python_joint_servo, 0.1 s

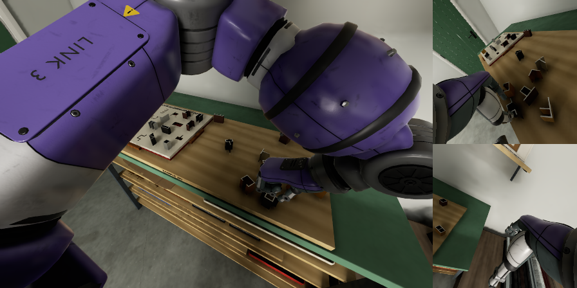R joints 169 75 -78 115 -84 115 -129, 369 -340 365, 0 0 -100, 97 -26 0, 96, tips 15 -12 123, 21 106 124, 4 106 125, -13 107 122. L joints 149 0 -114 104 109 -99 172, 414 6 81, 0 0 -100, -18 -98 0, 17, tips 15 -25 124, 16 -70 125, 6 -44 74, -10 -40 65. Torso joints 352. Base. Head 27 40. Camera 184 39 391, 68 35 -64, 45 -89 0
right.servo_j([2.957, 1.314, -1.363, 2.003, -1.474, 2.009, -2.246])
right.gripper.move(0.096)
right.move_thumb(0.015, -0.012, 0.123)
right.move_index(0.021, 0.106, 0.124)
right.move_middle(0.004, 0.106, 0.125)
right.move_ring(-0.013, 0.107, 0.122)
left.servo_j([2.602, 0.006, -1.991, 1.815, 1.898, -1.734, 3.010])
left.gripper.move(0.017)
left.move_thumb(0.015, -0.025, 0.124)
left.move_index(0.016, -0.070, 0.125)
left.move_middle(0.006, -0.044, 0.074)
left.move_ring(-0.010, -0.040, 0.065)
torso.move(0.352)
base.move(0.000, 0.000, 0.000)
head.move(0.472, 0.699)

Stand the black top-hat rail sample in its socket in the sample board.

right.servo_j([2.956, 1.316, -1.364, 2.005, -1.474, 2.008, -2.246])
left.servo_j([2.617, -0.012, -2.028, 1.822, 1.907, -1.684, 3.011])
left.move_index(0.016, -0.069, 0.125)
head.move(0.471, 0.698)
